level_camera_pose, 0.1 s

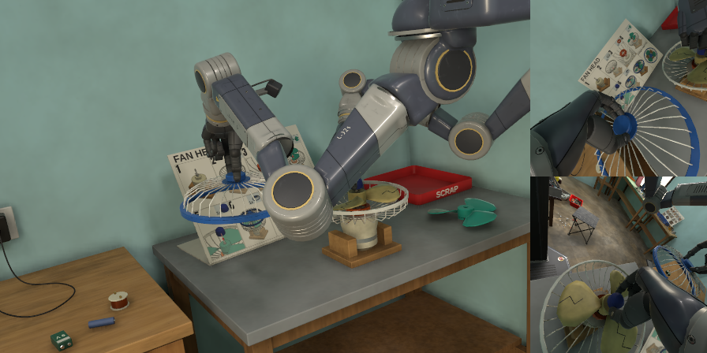R 170 362 1232, 0 100 0, -38 0 -93, 13, tips 15 28 124, 16 67 125, 7 45 62, -10 43 56, -22 41 51. L -94 271 1090, 0 100 0, 15 0 -99, 33, tips 16 -22 124, 24 -71 126, 6 -71 125, -10 -43 56, -22 -42 51. Base. Camera 541, -3 25 97, 99 12 0
R543591558500600500462500407013t500500500i500500500m500500500r500500500l500500500 L476568522500600500515500401033t500500500i500500500m500500500r500500500l500500500 B500500500

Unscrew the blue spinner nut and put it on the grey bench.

R543590558500600500462500407000t501516496i502484496l501499501 L477568522500600500515500401019t503462485i497521494m500519492
